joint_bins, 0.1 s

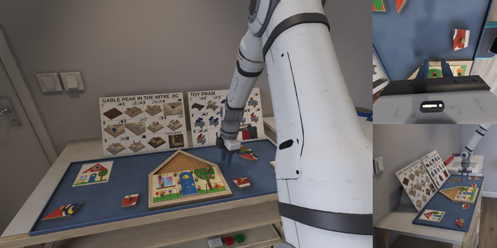R joints 11 38 110 0 32 75, 558 -93 73, 0 0 -100, -100 -8 0, 30. Torso joints 530. Camera 22 165 548, 87 -15 -47, -17 -98 -1

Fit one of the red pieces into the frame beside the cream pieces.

137 130 124 128 130 119 71 128
